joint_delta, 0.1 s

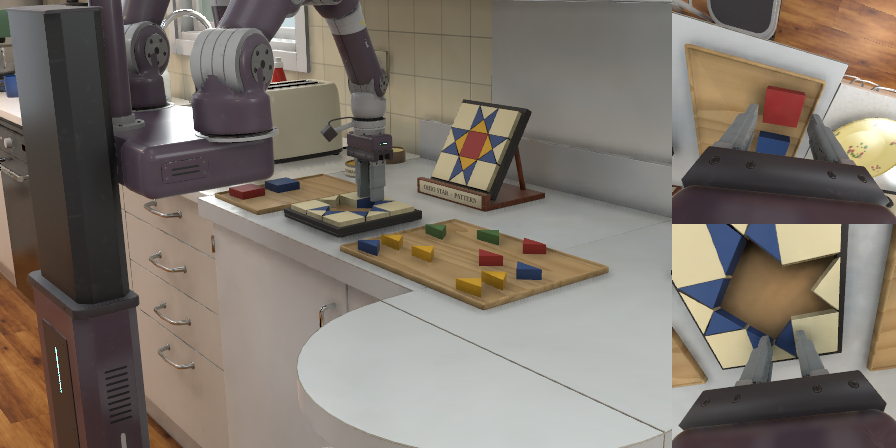R joints -27 47 27 71 0 35 28, 470 21 43, -1 0 -100, 2 100 0, 35. L joints 24 26 35 109 2 9 -23, 343 311 58, 1 0 -100, -5 100 -1, 70. Torso joints 841. Base. Camera -617 -1460 499, 54 80 -27, 82 -57 -4

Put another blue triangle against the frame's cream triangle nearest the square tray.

R507476505520497498485505 L500499500501500500500500 B500500500
